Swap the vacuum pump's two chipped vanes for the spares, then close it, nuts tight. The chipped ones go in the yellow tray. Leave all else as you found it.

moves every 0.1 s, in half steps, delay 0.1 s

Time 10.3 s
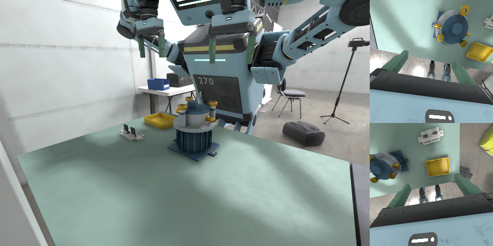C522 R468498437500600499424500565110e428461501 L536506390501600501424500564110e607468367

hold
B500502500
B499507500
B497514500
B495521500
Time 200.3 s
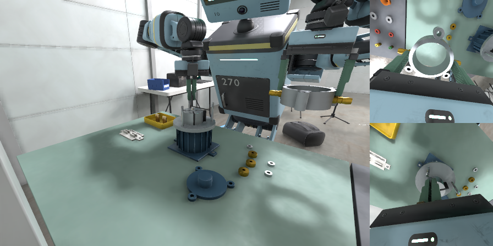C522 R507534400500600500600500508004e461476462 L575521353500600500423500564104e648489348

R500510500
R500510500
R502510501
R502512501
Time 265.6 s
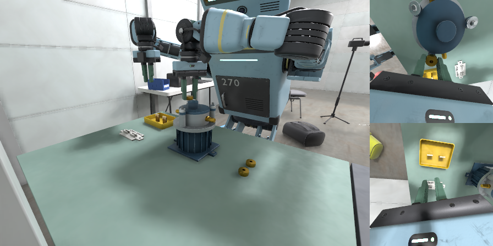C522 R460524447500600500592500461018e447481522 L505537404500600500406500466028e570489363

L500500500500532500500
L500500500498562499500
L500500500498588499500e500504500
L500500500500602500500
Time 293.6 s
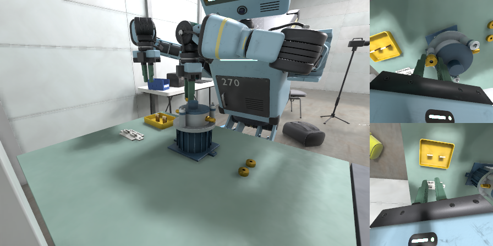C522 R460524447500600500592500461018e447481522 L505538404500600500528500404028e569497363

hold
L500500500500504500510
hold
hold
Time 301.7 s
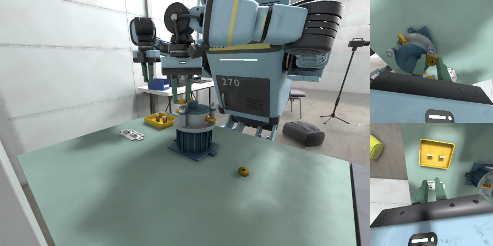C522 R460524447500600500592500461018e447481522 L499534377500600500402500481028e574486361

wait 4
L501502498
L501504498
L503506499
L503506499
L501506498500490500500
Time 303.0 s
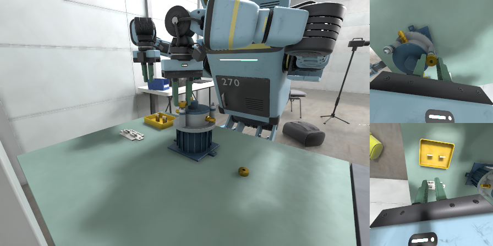C522 R460524447500600500592500461018e447481522 L500536377500600500409500458028e574488360

L500504500500462500500e503492499
L500506500500462500500
L500506500500462500500
R500500500 L500500500500508500500
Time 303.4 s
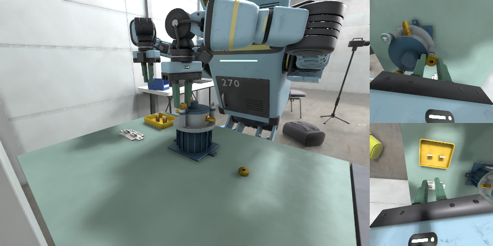C522 R460524447500600499592500461018e447481522 L500537377500600499424500435029e574487360

L500500500500524500504
R500502500
hold
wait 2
L500500500500514500500
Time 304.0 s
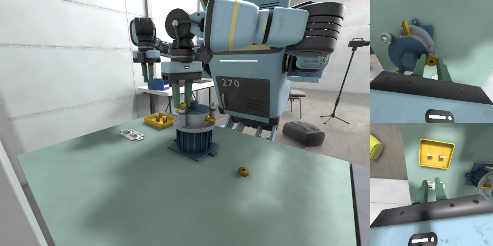C522 R460525447500600500592500461018e447482522 L500537377500600499418500443028e574487360

L500500500500532500500
L500500500500564500500e500498500
L500500500498594499500
L500500500498608499500
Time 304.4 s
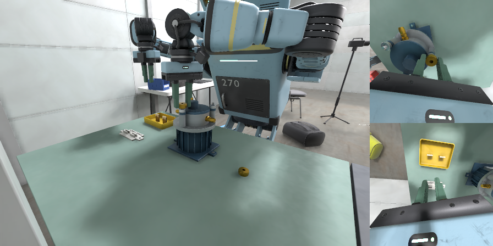C522 R460524447500600500592500461018e447482522 L500537377500600499401500485028e574487360

L500500500500612500500
L500500500500612500500e501506498
L500500500499612502500
L498500499499612502500e501504498
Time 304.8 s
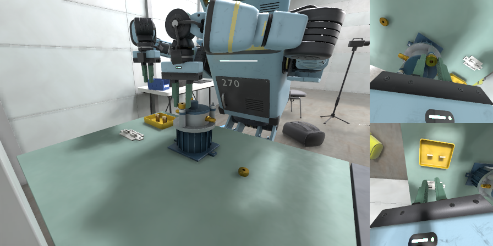C522 R460525447500600500592500461018e447482522 L500537377500600500422500563028e574490360

L498500499497610501500
L498500499497610501500
L498500499500612500500e500504500
L499500502500612500500
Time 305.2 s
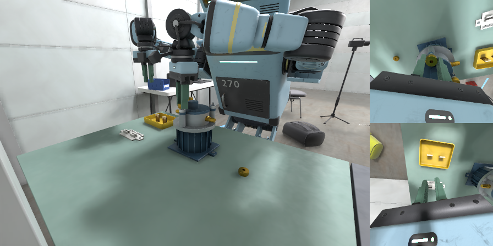C522 R460524447500600500592500461018e447482522 L500537377499600500483500599028e574491360

L499500502497612501500
L499500502497612501500e500502500
L499500502497612501500
L499500502499612502500
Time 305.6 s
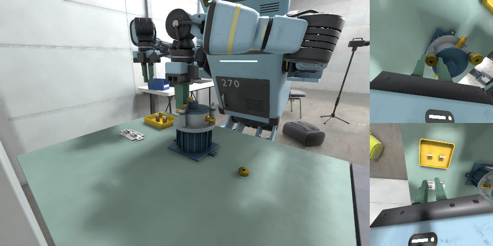C522 R460524447500600500592500461018e447482522 L500537377500600500561500579028e574492359

L499500502500612500500e497504501
L499500502497612501500
L499500502497610501500e499498502
L499500502499612502500
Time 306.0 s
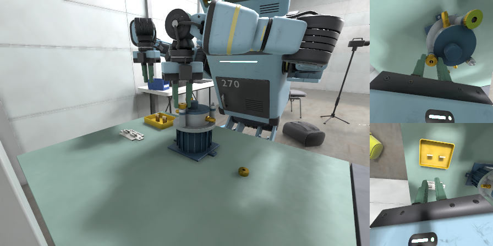C522 R460524447500600500592500461018e447482522 L500537377500600500600500498028e573492360

L499500502500612500500
L500500500500612500500e500500500
L500500500499612502500
L500500500499612502500
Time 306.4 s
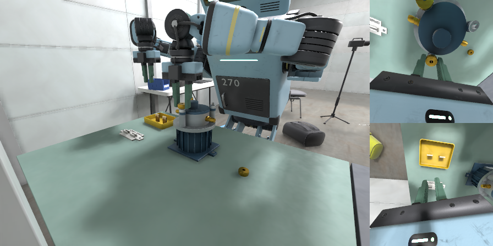C522 R460525447500600500592500461018e447481522 L500537377501600500573500432028e573493360

L500500500500606500500
L499500502500578500500e500502500
L499500502500548500500
L500500500500522500500
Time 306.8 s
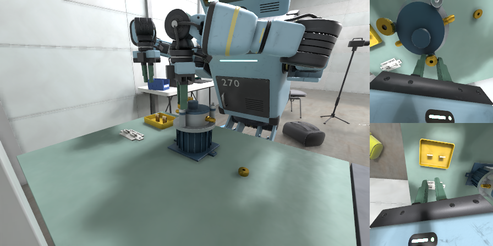C522 R460525447500600500592500461018e447482522 L500537377501600500515500401028e573494360

hold
hold
L499500502500486500510
L499500502500468500509
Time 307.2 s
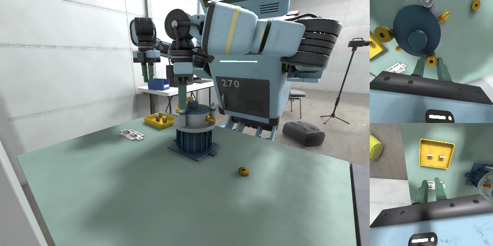C522 R460524447500600500592500461018e447482522 L500537377501600500513500401032e573494360

L500500500500438500500e503498499
L501500498500410500500
L500500500502396501500e503492499
L500502500502394501500
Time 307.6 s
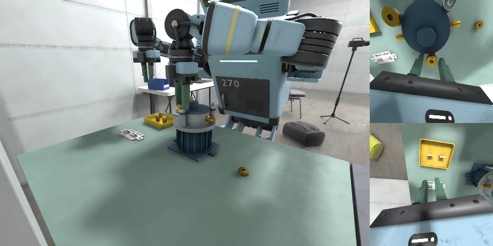C522 R460524447500600500592500461018e447481522 L500537377500600501566500425037e573493360

L500500500500394500500
L500502500501396498500
L500498500500396500500e500492500
L500500500502394501500
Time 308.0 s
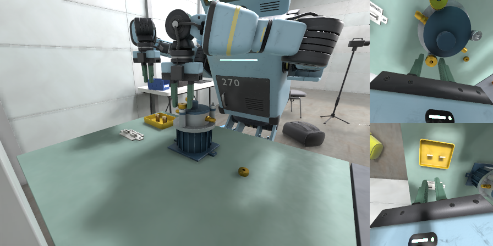C522 R460525447500600500592500461018e447481522 L500537377500600501599500484037e574492360

L500500500502394501500
L500500500503394499500e500496500
L500500500501394498500
L500500500501394498500
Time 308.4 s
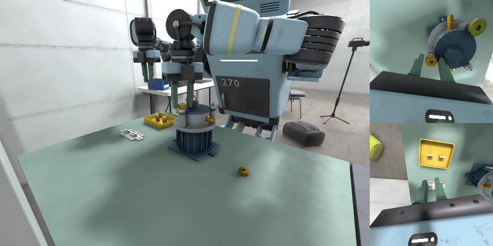C522 R460525447500600500592500461018e447482522 L500538377500600500574500567037e574492359

L500500500500394500500e500496500
L500500500502394501500
L500498500502394501500e503492499
L500498500502396501500
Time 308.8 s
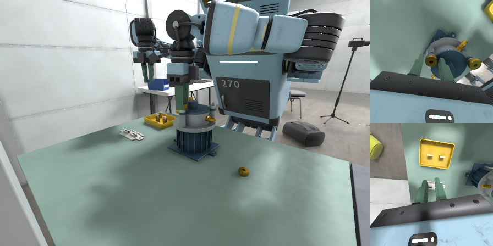C522 R460525447500600500592500461018e447482522 L500537377499600500515500599037e574491359

L500502500501396498500
L500502500503394499500e499492502
L500500500502394501500
L500500500500394500500
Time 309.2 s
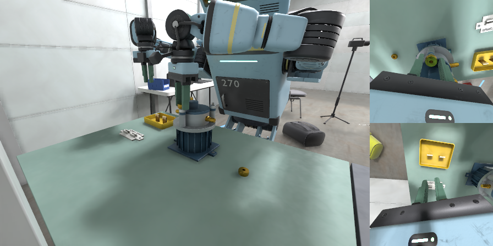C522 R460524447500600500592500461018e447481522 L499537377499600500440500580037e574489360

L500502500501394498500
L500500500502394501500e500494500
L500500500502394501500
L500498500500394500500
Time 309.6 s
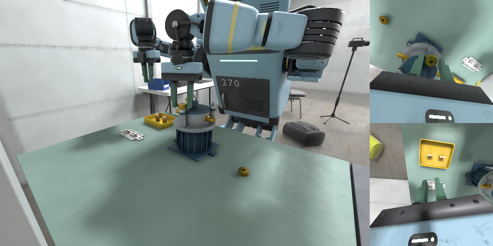C522 R460525447500600500592500461018e447482522 L500538377500600499401500514037e574489360

L500498500501394498500e498490504
L500502500503400499500
L500500500502426501500
L500502500500456500485
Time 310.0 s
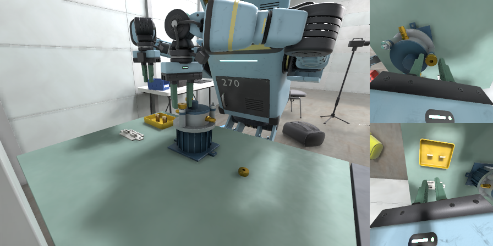C522 R460525447500600500592500461018e447481522 L500538377501600500420501439037e574488360

L500498500500492500500
L500500500500526500500
L500500500499564502500e501500498
L500500500499594502500
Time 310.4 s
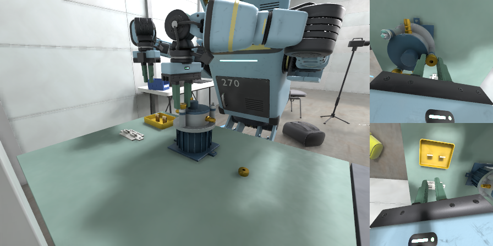C522 R460525447500600500592500461018e447482522 L500538377500600500412500453028e574488360

L500500500497610501493
L500500500497612501504e501504498
L500500500500612500500
L500500500500612500500
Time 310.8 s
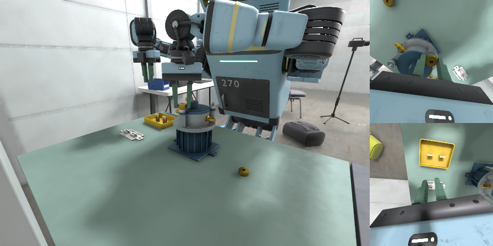C522 R460525447500600500592500461018e447482522 L500538377500600499403500522028e574489360

L500500500499612502500e501504498
L500500500499612502500
L498500499497610501500
L497500501497610501500e500504500
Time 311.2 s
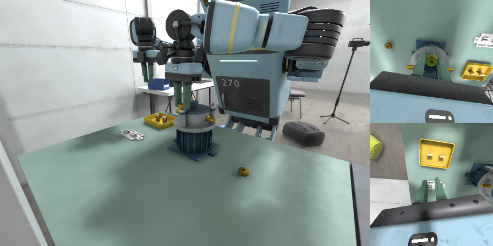C522 R460524447500600500592500461018e447481522 L500538377500600500451500587028e574491360

L497500501499612502500
L499500502500612500500e500502500
L499500502497612501500
L499500502497612501500
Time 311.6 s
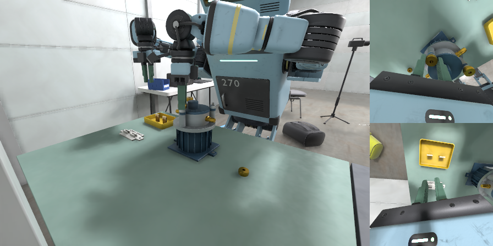C522 R460525447500600500592500461018e447482522 L500538377500600500531500595028e574492359

L499500502497612501500e500502500
L499500502499612502500
L499500502499612502500
L499500502497612501500e500502500
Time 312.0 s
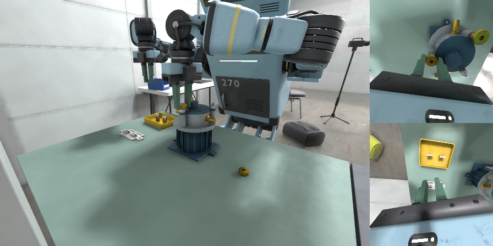C522 R460525447500600500592500461018e447482522 L500538377500600501595500531028e574493359

L499500502499612502500
L499500502499612502500e500500500
L499500502499612502500
L499500502499612502500
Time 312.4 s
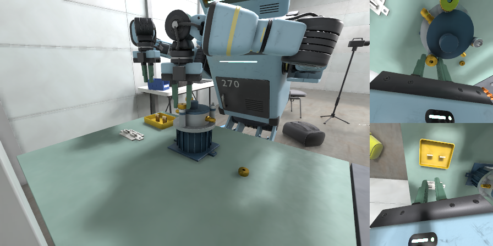C522 R460524447500600500592500461018e447482522 L500538377500600501587500451028e573493360

L499500502499612502500e500500500
L499500502499608502500
L500500500500580500500
L500500500500548500500
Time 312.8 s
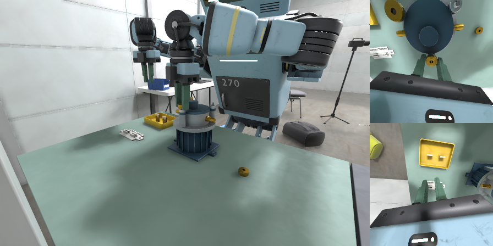C522 R460524447500600500592500461018e447481522 L500538377501600500536500407028e573494360

L500500500500522500500
hold
hold
L500500500500486500510
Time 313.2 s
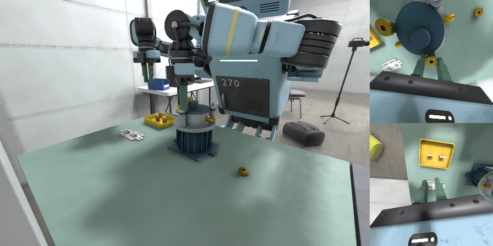C522 R460525447500600500592500461018e447481522 L500538377501600500522500402028e573494360

L500500500500466500509
L500500500500434500500e503494499
L500500500500406500500
L500498500500392500500
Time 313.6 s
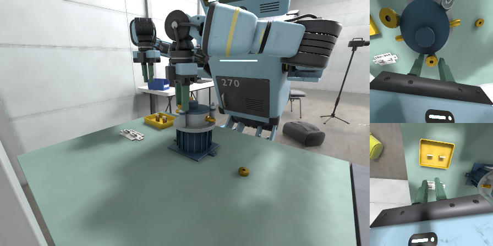C522 R460524447500600500592500461018e447481522 L499538377500600500555500416037e573493360

L500500500502388501500e504496497
L500500500502388501500
L500500500501388498500
L499500502503388499500e500496500
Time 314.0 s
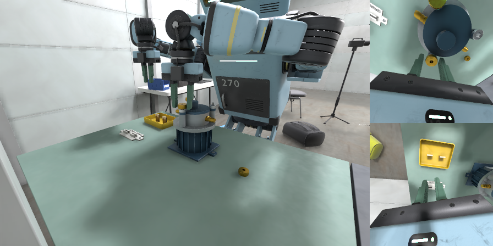C522 R460524447500600500592500461018e447482522 L500538377500600500600500494037e574493360

L499500502503388499500
L500498500500388500500
L500498500500388500500e502492501
L500500500502388501500
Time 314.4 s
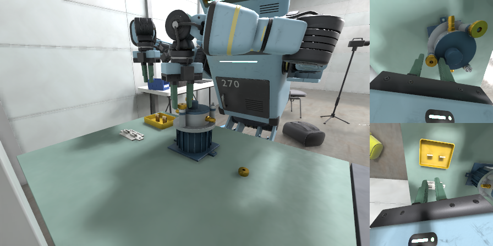C522 R460524447500600500592500461018e447482522 L499538377499600500578500562037e574492359

L501502498503388499500
L503504499503388499500e501500498
L500500500501388498500
L500498500501388498500e499494502
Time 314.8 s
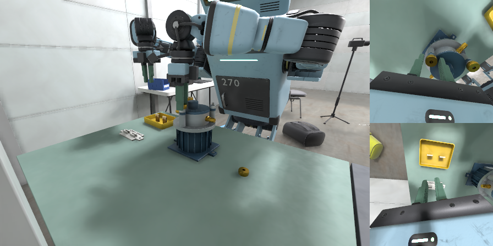C522 R460525447500600500592500461018e447482522 L500538377499600500506500600037e574491359

L499496502502388501500
L500502500502388501500e503494499
L500502500500388500500
L500500500501388498500
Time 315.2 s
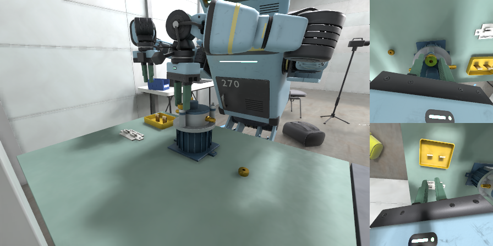C522 R460525447500600500592500461018e447482522 L500538377500600499423500564037e574490360

L500498500502390501500e499490502
L500500500502390501500
L500500500500388500500
L500506500501388498500e499496502
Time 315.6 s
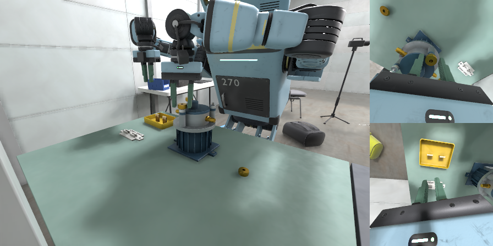C522 R460524447500600500592500461018e447481522 L500538377500600499400500497037e574489360

L500498500502394501500
L502498501502420501500
L500498500500454500485
L500502500500492500500
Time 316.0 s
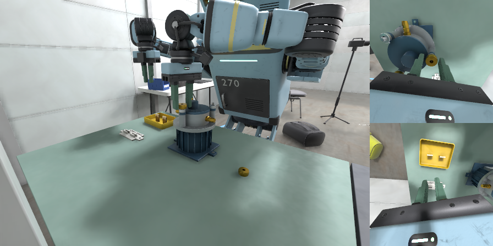C522 R460524447500600500592500461018e447481522 L500538377500600500425500434029e574488360

L500500500500526500500
L500500500500564500500e500498500
L500500500498594499500
L500500500498608499493
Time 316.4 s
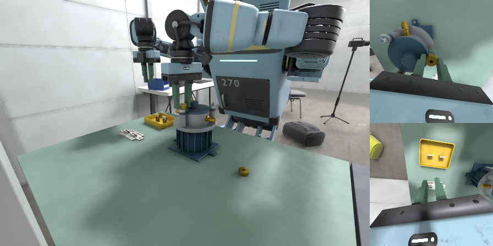C522 R460525447500600500592500461018e447482522 L500538377500600499405500470028e574488360

L500500500500612500504
L500500500499612502500e501502498
L500500500499612502500
L500500500500612500500
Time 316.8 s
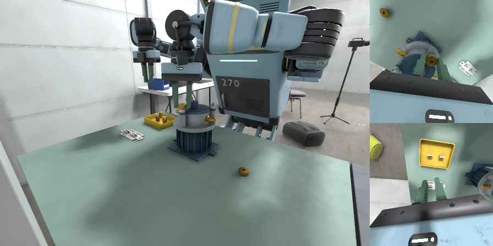C522 R460524447500600500592500461018e447481522 L500538377500600499409500541028e574489360

L500500500500612500500
L499500502499612502500e501500498
L499500502499612502500
L499500502497612501500
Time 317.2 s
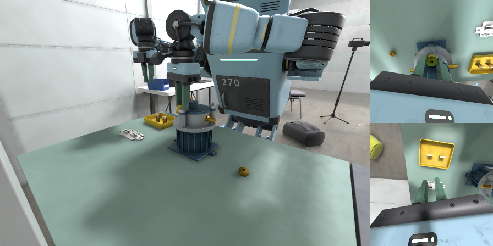C522 R460525447500600500592500461018e447482522 L500538377499600500479500598028e574491359

L499500502498612499500
L499500502500612500500e500504500
L499500502499612502500
L499500502497612501500e500502500
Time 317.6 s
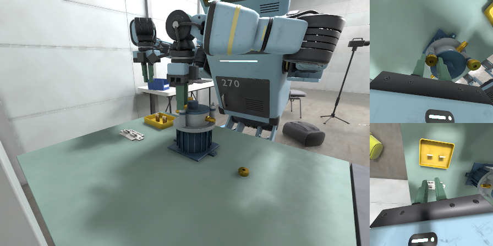C522 R460525447500600500592500461018e447482522 L500538377500600501558500581028e574492359

L499500502497612501500
L499500502497612501500e499500502
L499500502499612502500
L499500502499612502500
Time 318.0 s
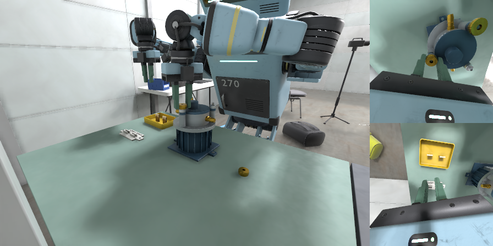C522 R460524447500600499592500461018e447481522 L500538377500600501599500512028e574493360

L499500502499612502500e498504499
L499500502499612502500
L499500502499612502500e500500500
L499500502499612502500
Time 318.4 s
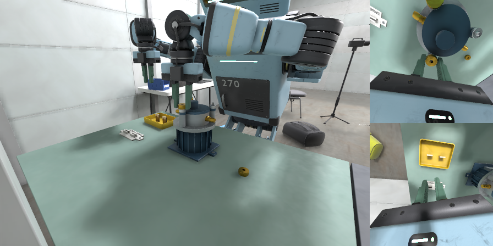C522 R460524447500600499592500461018e447482522 L500538377501600501576500435028e573493360

L499500502499606502500
L500500500500578500500
L500500500500548500500
L500500500500522500500
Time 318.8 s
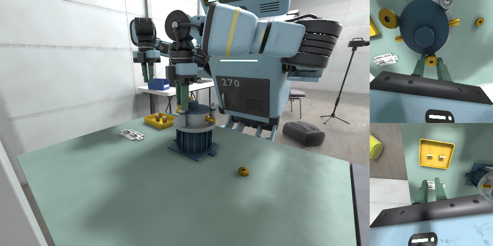C522 R460525447500600500592500461018e447481522 L500538377501600501529500404028e573494360

hold
hold
L500500500500486500510e503492499
L500500500500468500509
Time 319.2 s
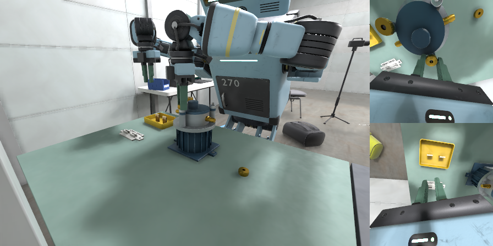C522 R460525447500600500592500461018e447481522 L500538377501600501524500403028e573494360

L500500500500436500500
L500500500500406500500
L500500500500390500500e503496499
L500500500501388498500
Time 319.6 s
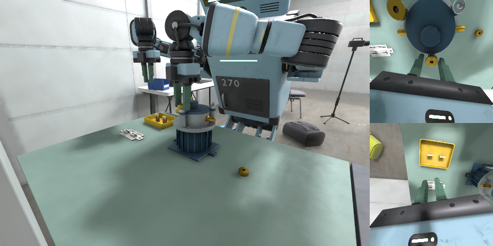C522 R460524447500600500592500461018e447481522 L500538377500600500571500430037e573493360

L500500500503388499500
L500502500502390501500e504498497
L500500500500390500500
L500498500501388498500
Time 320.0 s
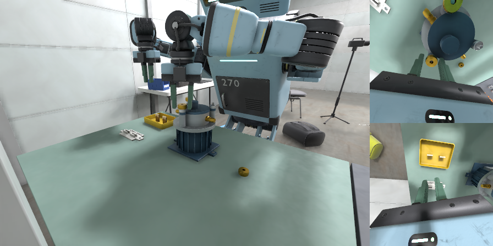C522 R460525447500600500592500461018e447482522 L500538377500600501600500505037e574493359

L499500502503388499500e500496500
L500500500502388501500
L500500500500388500500
L500498500501388498500e499494502
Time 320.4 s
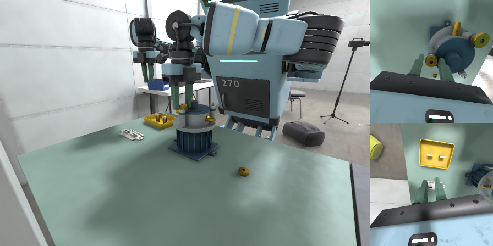C522 R460525447500600500592500461018e447482522 L500538377499600500563500577037e574492359

L500500500503390499500
L500500500500390500500e502490501
L500502500500388500500
L500500500502388501500
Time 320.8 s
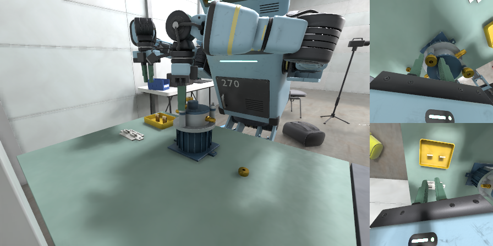C522 R460524447500600499592500461018e447481522 L499538377499600499476501597037e574491360

L500502500503388499500e500498500
L500498500502390501500
L500500500500390500500
L500498500500388500500e501486503
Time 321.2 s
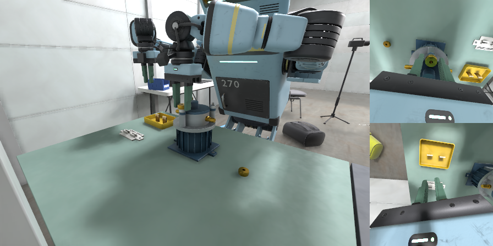C522 R460525447500600500592500461018e447482522 L500538377499600499418500557037e574490360

L500500500503388499500
L500500500502388501500
L500504500503388499500
L500500500500394500500e499490502
